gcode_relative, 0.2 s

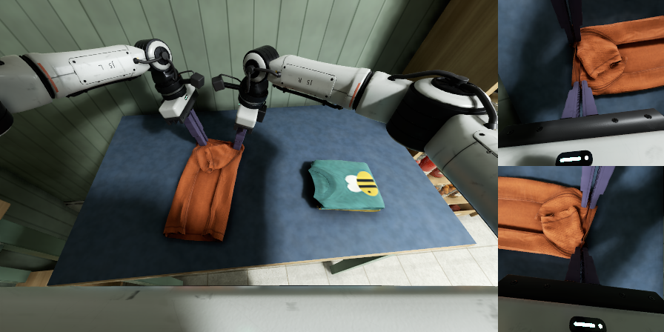R 552 36 25, 1 24 -97, 99 -15 -3, 4. L 569 148 26, -7 -24 -97, -99 14 4, 6. Base. Head 0 54. Camera 143 0 479, 58 0 -81, 0 -100 0

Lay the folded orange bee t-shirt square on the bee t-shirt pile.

T1 G91 G1 X-0.4 Y-7.9 Z2.0 A0.0 B-0.5 C-2.7 S1.2
T2 G91 G1 X3.6 Y-9.0 Z1.3 A-0.3 B-0.9 C-2.7 S7.1
